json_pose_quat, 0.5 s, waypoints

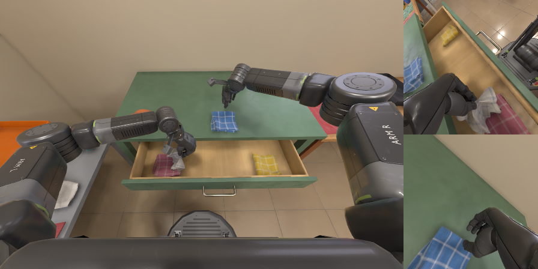R 636 -121 938, -5 0 -100, 100 2 -5, 22, tips 15 29 124, 21 65 125, 4 65 125, -13 66 122, -28 68 109. L 389 88 849, 0 35 -94, -1 94 35, 0, tips 12 -38 126, 20 -51 126, 3 -53 127, -13 -47 122, -28 -49 109. Base. Head 0 52. Camera 76 0 1417, 60 0 -80, 0 -100 0
{"right": {"position": [0.636, -0.121, 0.938], "rotation": [0.019, -0.701, -0.713, 0.018], "gripper": 0.022, "thumb": [0.015, 0.029, 0.124], "index": [0.021, 0.065, 0.125], "middle": [0.004, 0.065, 0.125], "ring": [-0.013, 0.066, 0.122], "little": [-0.028, 0.068, 0.109]}, "left": {"position": [0.389, 0.088, 0.849], "rotation": [0.001, -0.004, 0.984, 0.180], "gripper": 0.000, "thumb": [0.012, -0.038, 0.126], "index": [0.020, -0.051, 0.126], "middle": [0.003, -0.053, 0.127], "ring": [-0.013, -0.047, 0.122], "little": [-0.028, -0.049, 0.109]}, "base": [0.000, 0.000, 0.000], "head": [-0.001, 0.907]}

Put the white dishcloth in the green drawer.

{"right": {"thumb": [0.015, 0.028, 0.124]}, "left": {"position": [0.389, -0.002, 0.773], "rotation": [0.003, -0.006, 0.976, 0.219], "thumb": [0.019, -0.073, 0.110], "index": [0.019, -0.033, 0.118], "middle": [0.005, -0.041, 0.121], "ring": [-0.013, -0.048, 0.122], "little": [-0.027, -0.049, 0.109]}}
